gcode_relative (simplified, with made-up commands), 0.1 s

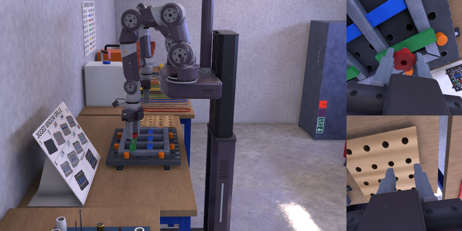R 224 -411 127, 0 0 -100, 0 -100 0, 35. L 269 141 110, 0 0 -100, 61 79 0, 36. Base. Camera 161 1751 692, -4 -96 -29, -100 4 2

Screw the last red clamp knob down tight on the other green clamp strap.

T2 G91 G1 X0.6 Y0.2 Z-1.8 A0.0 B0.0 C0.0 S26.4
